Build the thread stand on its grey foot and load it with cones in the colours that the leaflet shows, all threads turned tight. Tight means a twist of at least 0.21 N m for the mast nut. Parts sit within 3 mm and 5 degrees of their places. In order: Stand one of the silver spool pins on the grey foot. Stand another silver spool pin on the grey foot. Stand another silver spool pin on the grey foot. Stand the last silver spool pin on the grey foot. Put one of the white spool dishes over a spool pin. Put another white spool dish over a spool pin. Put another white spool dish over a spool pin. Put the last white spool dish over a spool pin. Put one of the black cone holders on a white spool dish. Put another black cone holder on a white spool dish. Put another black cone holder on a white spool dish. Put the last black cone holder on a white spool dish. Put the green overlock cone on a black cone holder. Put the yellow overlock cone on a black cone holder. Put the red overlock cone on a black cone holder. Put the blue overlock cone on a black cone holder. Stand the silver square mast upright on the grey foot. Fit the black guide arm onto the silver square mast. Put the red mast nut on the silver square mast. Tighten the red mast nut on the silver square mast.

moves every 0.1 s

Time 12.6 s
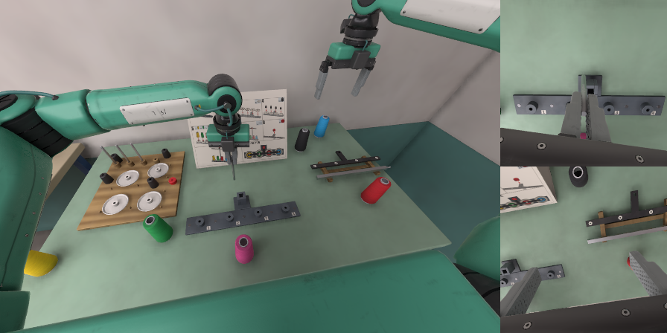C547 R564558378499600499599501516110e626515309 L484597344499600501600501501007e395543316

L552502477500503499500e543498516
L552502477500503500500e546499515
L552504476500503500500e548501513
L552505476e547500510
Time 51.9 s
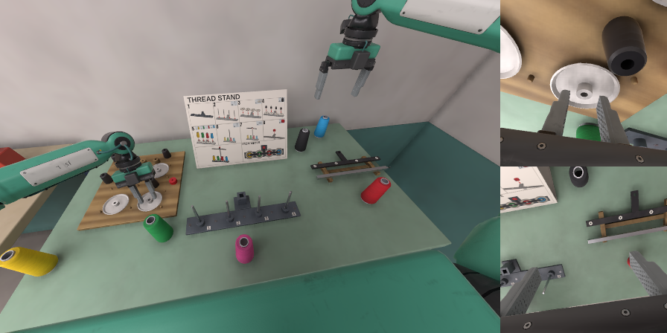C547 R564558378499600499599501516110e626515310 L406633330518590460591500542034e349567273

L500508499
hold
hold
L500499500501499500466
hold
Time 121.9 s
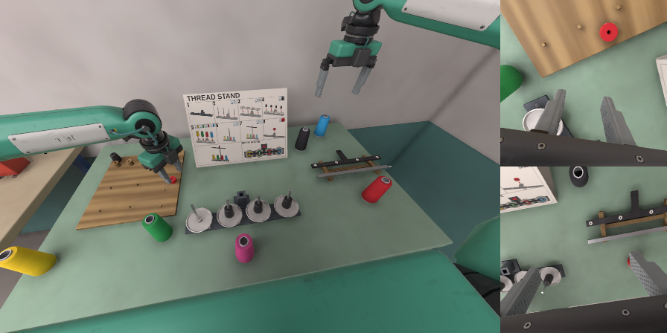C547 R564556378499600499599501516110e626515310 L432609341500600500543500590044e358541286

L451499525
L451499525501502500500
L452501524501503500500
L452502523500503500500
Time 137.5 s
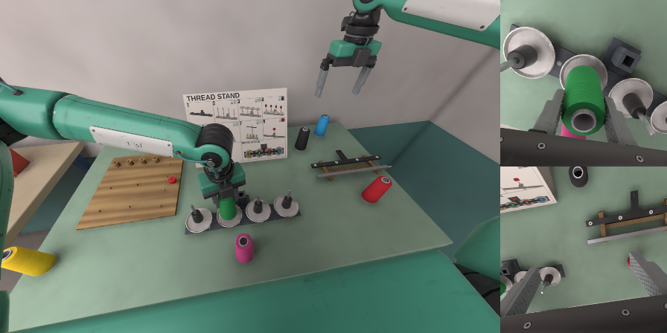C547 R564556378499600499599501516110e625514309 L480611316499600500591501542046e391532311

L500499499
hold
hold
L500500499
L500502498
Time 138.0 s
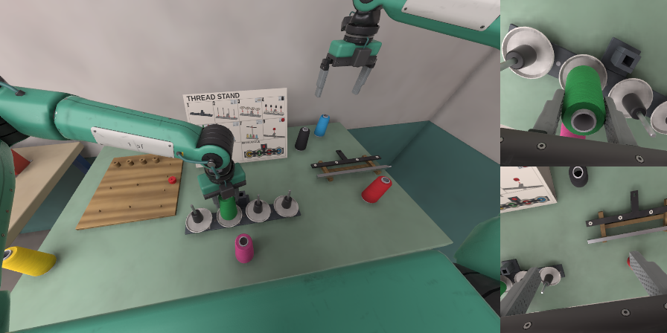C547 R564556378499600499599501516110e625514310 L481611316499600500591501542046e391532311

L500506498
L499508498
L499505499
hold
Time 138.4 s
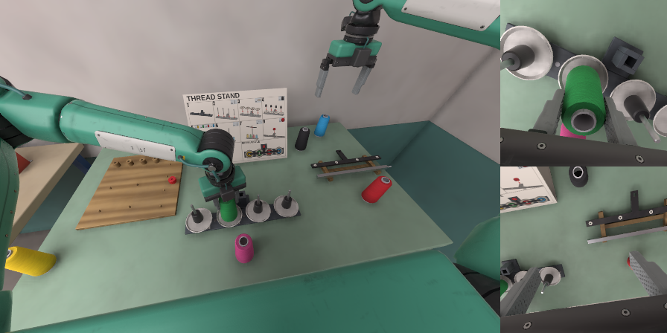C547 R564556378499600499599501516110e625515310 L481613316499600500591501542046e391533312

hold
L500501499500500500520
hold
hold
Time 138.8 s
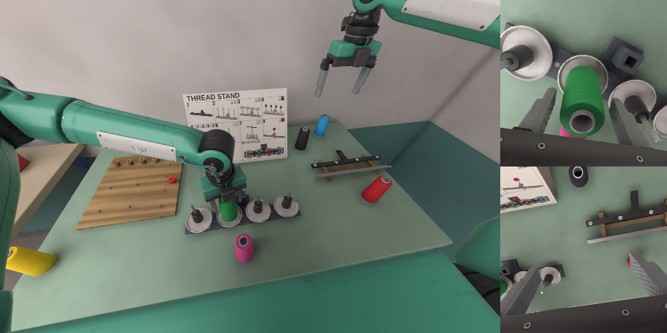C547 R564556378499600499599501516110e625515310 L481614316499600500591501542066e392534312

L499499499
L499492499
L499480499
L497466498500497499500
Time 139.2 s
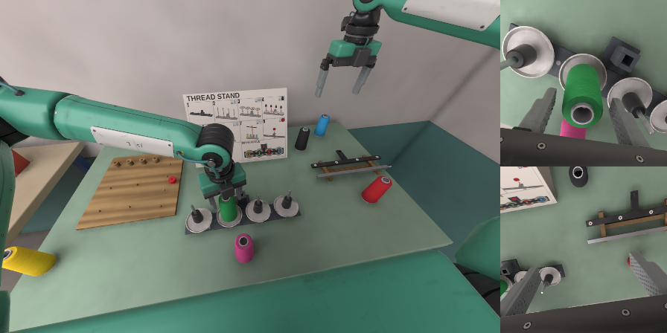C547 R564556378499600499599501516110e625514309 L481609316499600500591501543066e391532311

L493455496499492499500e488476486
L483453494498487499500e479475479
L471458491498483499500e468481472
L460468487498481498500e458490465
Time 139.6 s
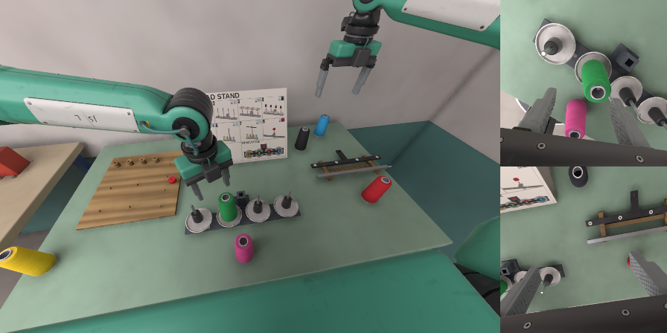C547 R564557378499600499599501516110e625515310 L474592314501600498582500557066e382522303

L453477485497481498500e453497460
L449484485497481498500e451503455
L448490485497481498500e451509451
L447494484498481498500e453514447
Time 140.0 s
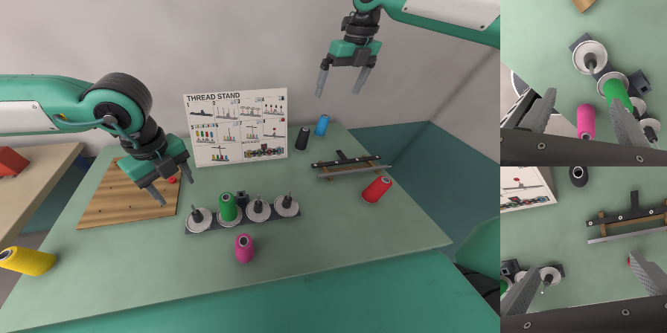C547 R564556378499600499599501516110e626514310 L452584308506600495561500579066e362523284

L448497484498481498500e456518445
L447499484498481498500e460521441
L448502485498481497500e465525439
L447503485499481497500e470529436
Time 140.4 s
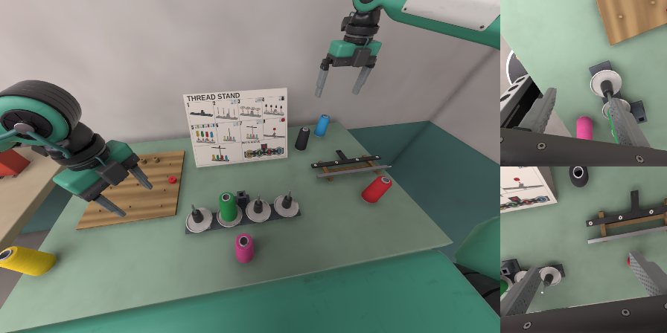C547 R564556378499600499599501516110e626515310 L432584302512599495539500592066e345532258

L448504485499481498500e476530437
L448506485499481498500e483532438
L448507486499481498500
L448508486499481498500
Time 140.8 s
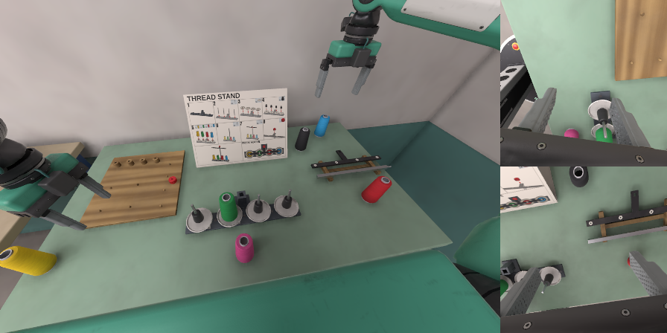C547 R564556378499600499599501516110e626515310 L411587296517599498513500599066e337546231

L448509486500481498500
L448510486500481497500
L449510486500481497500
L449511486500481498500e510528455
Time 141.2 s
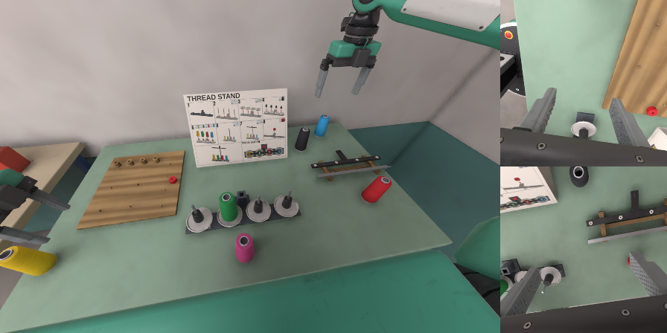C547 R564556378499600499599501516110e626515310 L387592290522597504481500598066e339559207

L448513487501480498500
L449514487501481498500
L449516486501481498500
L451517487501481498500
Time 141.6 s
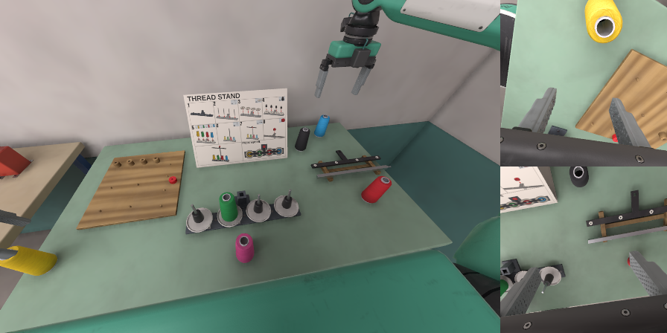C547 R564557378499600499599501516110e626515310 L366598284524596512455500589066e345569189

L453519488501481498500e513515474
L460520490501484499500
L472519494501488500500
L484514497501492500500
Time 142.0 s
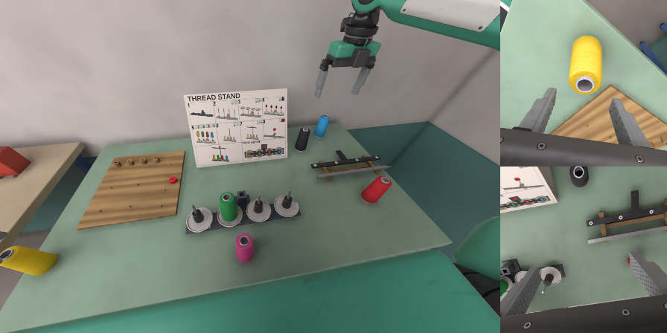C547 R564557378500600499599501516110e626515310 L351607281523596518437500578066e350574181

L494507498501496500500
hold
hold
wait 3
L501498500
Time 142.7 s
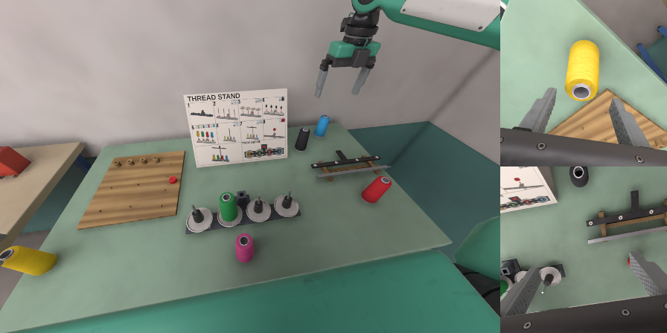C547 R564557378500600499599501516110e626515310 L350608280523596519436500576066e350574179

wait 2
L501499499
hold
L501500499
L502508498
